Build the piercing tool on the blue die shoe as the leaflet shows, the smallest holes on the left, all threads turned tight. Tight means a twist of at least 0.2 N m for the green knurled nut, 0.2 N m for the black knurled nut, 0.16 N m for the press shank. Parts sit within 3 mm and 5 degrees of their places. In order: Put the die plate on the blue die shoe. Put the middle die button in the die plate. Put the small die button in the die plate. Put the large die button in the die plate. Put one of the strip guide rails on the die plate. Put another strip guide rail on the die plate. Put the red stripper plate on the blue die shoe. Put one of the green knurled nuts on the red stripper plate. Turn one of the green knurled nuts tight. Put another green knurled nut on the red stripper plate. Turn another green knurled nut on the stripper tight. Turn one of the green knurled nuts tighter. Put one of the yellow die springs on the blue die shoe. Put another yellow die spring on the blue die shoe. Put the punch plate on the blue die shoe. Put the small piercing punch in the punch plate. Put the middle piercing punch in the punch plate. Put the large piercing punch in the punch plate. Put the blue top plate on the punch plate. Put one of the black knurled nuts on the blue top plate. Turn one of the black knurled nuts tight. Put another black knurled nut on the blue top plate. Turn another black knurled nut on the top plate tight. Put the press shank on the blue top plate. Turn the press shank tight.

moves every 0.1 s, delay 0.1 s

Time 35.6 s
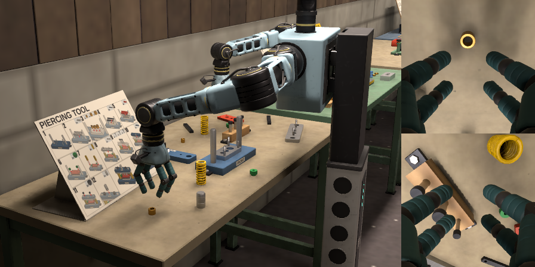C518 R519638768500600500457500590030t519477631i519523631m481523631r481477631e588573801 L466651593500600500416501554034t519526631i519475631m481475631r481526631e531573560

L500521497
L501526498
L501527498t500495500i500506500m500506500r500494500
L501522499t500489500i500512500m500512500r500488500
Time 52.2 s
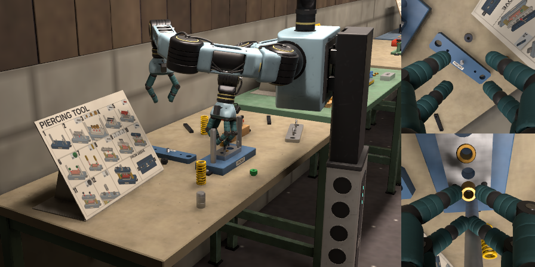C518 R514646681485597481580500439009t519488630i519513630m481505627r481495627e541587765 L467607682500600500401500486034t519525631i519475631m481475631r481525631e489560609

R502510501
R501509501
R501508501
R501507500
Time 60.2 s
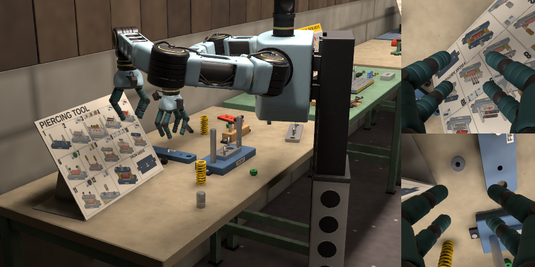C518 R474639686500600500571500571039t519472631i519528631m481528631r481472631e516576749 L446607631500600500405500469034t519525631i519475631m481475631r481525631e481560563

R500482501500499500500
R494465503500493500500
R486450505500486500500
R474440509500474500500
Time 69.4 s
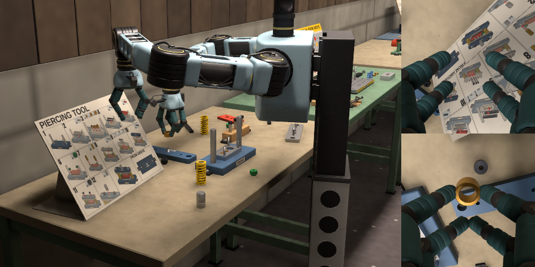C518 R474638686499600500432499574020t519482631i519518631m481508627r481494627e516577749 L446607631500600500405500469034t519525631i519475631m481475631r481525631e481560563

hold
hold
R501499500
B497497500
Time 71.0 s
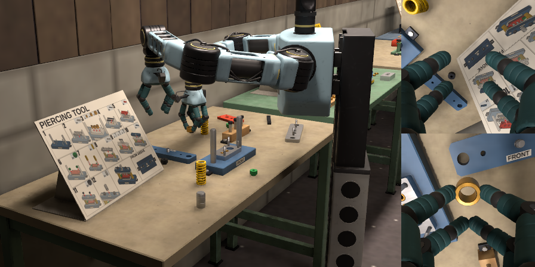C518 R493638702500600500432500573020t519482631i519518631m481507627r481494627e536578766 L465608647500600500405500469034t519525631i519475631m481475631r481525631e500560580

hold
hold
hold
hold
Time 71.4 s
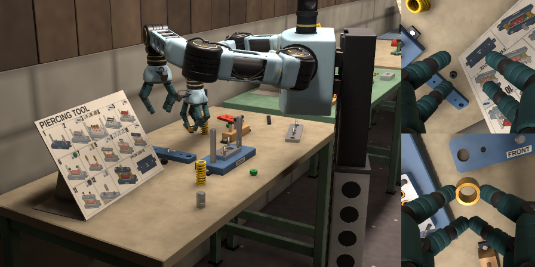C518 R493638702500600499432500573020t519482631i519518631m481507627r481494627e536578766 L466607648500600500405500469034t519525631i519475631m481475631r481525631e500560580

hold
hold
hold
hold
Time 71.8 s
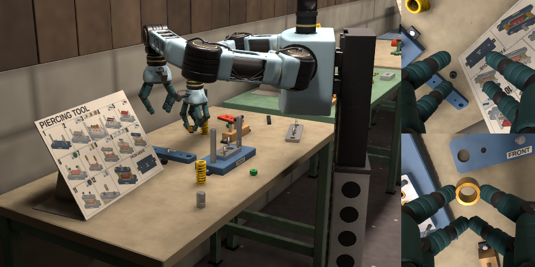C518 R494638702500600500432500573020t519482631i519518631m481507627r481494627e536578766 L466607647500600500405500469034t519525631i519475631m481475631r481525631e501560580

R501493500
R502487500500501500500
R504481499500506500500
R507480498499511500500
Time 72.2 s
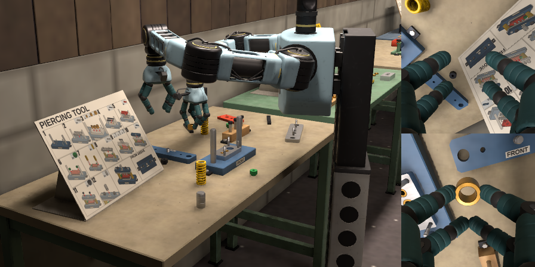C518 R494636702499600500433500574020t519482631i519518631m481507627r481494627e536577766 L466607647500600500405500469034t519525631i519475631m481475631r481525631e501560580

R510485497499520500500
R513491496498528500500
R516496495497537500500
R517499494496543500500
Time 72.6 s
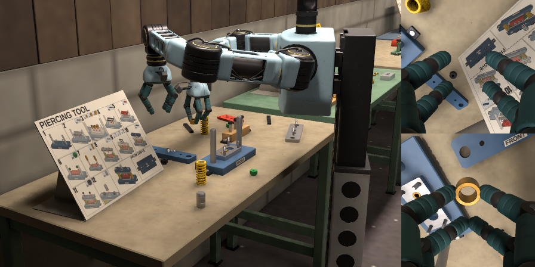C518 R496631701499600498451501587020t519482631i519518631m481507627r481494627e537575767 L466607647500600500405500469034t519525631i519475631m481475631r481525631e501560580

R518500494496546499500
R518500494496548499500
R518500495496548498500
R518499494496549498500
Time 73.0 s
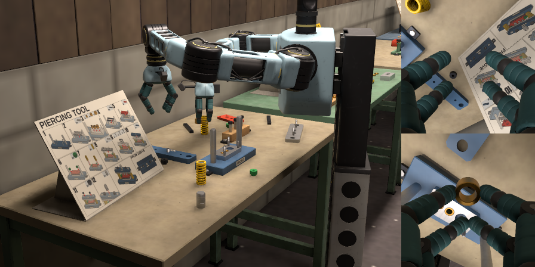C518 R502631699498600495500505600020t519482631i519518631m481507627r481494627e539577769 L466607647500600500405500469034t519525631i519475631m481475631r481525631e501560580

R518499494496549497500
R518499494495549497500
R518500494495548497500e505502504
R518500494495548496500e506502506
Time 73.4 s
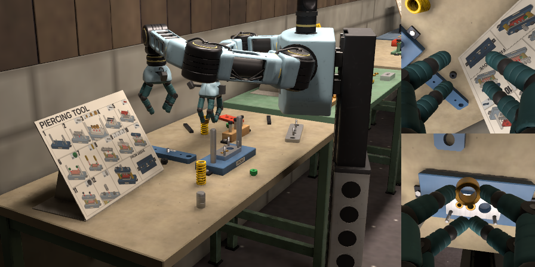C518 R506631697496600492546509589020t519482631i519518631m481507627r481494627e541578771 L466607647500600500405500469034t519525631i519475631m481475631r481525631e501560580

R518500494495548496500e505503504
R518500494495548495500e505504504
R518499494495548495500e505505504
R519499494494548495500e505503503
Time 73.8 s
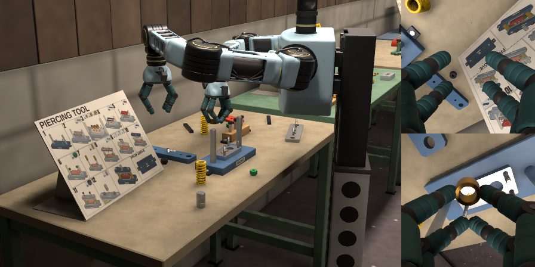C518 R513631695495599488588510546020t519482631i519518631m481507627r481494627e543579773 L466607647500600500405500469034t519525631i519475631m481475631r481525631e500560580

R519500494494548494500
R518501494494547494500
R517506494494543494500
R516514495495537494500
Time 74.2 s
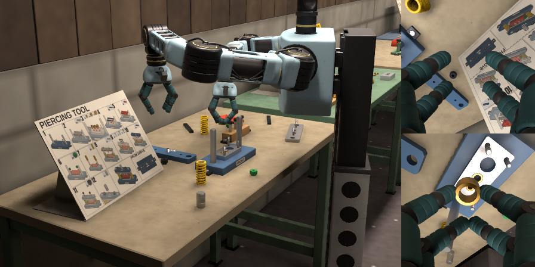C518 R518631693493599484600506495020t519482631i519518631m481507627r481494627e545580774 L466607647500600500405500469034t519525631i519475631m481475631r481525631e500560580

R514526496496528495500
R510536497498519497500
R507536498499511498500
R504529499
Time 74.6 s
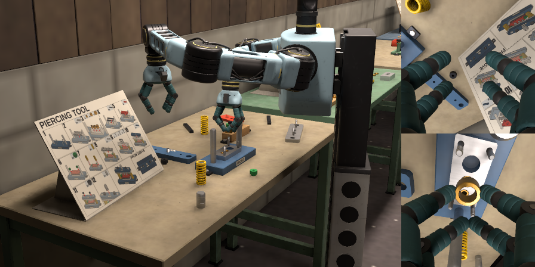C518 R522638692493598483594501466020t519482631i519518631m481507627r481494627e546585775 L466607647500600500405500469034t519525631i519475631m481475631r481525631e500560580

R503517499
R502508500
R501503500
hold
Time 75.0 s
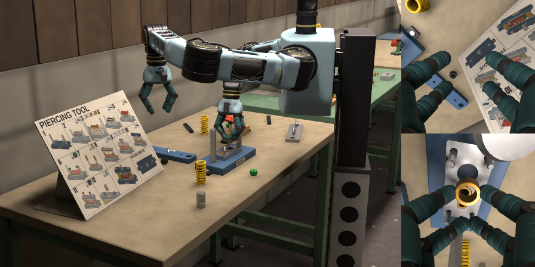C518 R522646691493598483593500462020t519482631i519518631m481507627r481494627e547589774 L466607647500600500405500469034t519525631i519475631m481475631r481525631e500560580

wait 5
R500500499
hold
hold
R501499500
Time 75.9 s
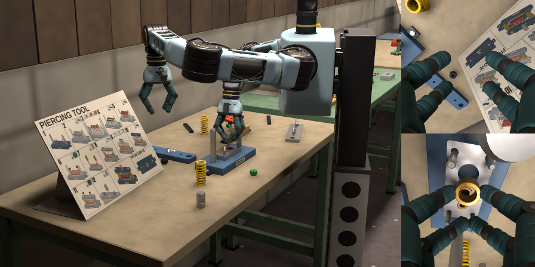C518 R522646691493598483593500462020t519482631i519518631m481507627r481494627e547589774 L466607647500600500405500469034t519525631i519475631m481475631r481525631e500560580

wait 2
R501502500
R501504500
R502508500500500501500
R502510500
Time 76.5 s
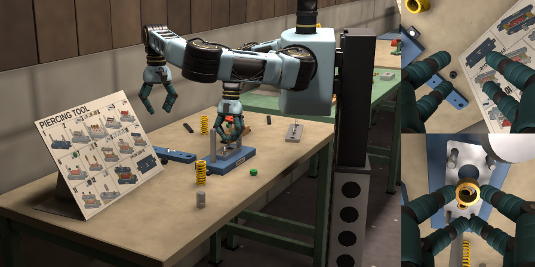C518 R522646691493598483593500462020t519482631i519518631m481507627r481494627e547589774 L466607647500600500405500469034t519525631i519475631m481475631r481525631e500560580

R502510501
R502509500
R501508500
R501507500
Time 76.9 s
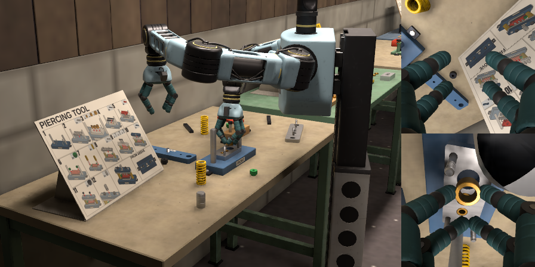C518 R522650692493598483593500462020t519482631i519518631m481507627r481494627e548591774 L466607647500600500405500469034t519525631i519475631m481475631r481525631e500560580

R501506500
R501504500
R501503501
R502502501501500499500
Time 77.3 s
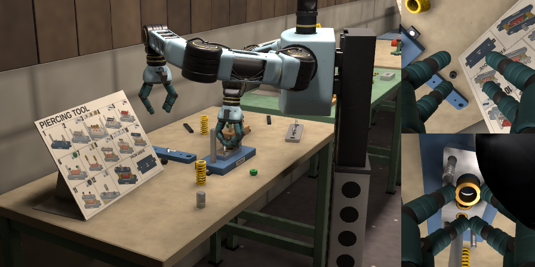C518 R522652691493598482593500462020t519482631i519518631m481507627r481494627e548592774 L466607647500600500405500469034t519525631i519475631m481475631r481525631e500560580

R502502502504500499500
R502502501505500498500
R501502501506500498500
R501502499506500498500
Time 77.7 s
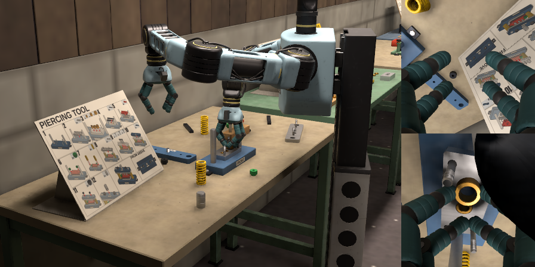C518 R523653692494599485593500462020t519482631i519518631m481507627r481494627e547592773 L466607647500600500405500469034t519525631i519475631m481475631r481525631e500560580

R500503498507500497500
R500503497508500497500
R499502497509500497500
R499502497508500497500
